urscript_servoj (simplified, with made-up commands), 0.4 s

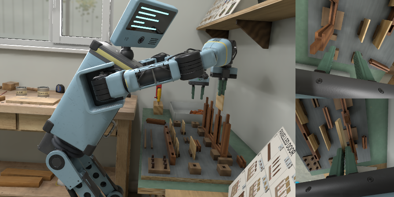R joints 137 13 -88 66 105 -103 -35, 573 -69 316, 0 0 -100, 100 1 0, 5. L joints 137 47 -98 97 -77 94 -40, 528 259 234, 0 0 -100, -100 -1 0, 40. Torso joints 388. Base. Camera 226 -1318 504, 1 98 -18, 100 0 6
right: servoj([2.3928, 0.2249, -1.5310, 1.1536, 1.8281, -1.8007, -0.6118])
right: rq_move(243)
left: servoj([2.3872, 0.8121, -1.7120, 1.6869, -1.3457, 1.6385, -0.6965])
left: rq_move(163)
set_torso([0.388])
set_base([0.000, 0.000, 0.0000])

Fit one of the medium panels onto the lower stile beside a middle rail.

right: servoj([2.3860, 0.2398, -1.5305, 1.0934, 1.8006, -1.8154, -0.6885])
right: rq_move(255)
set_base([0.000, 0.000, 0.0001])
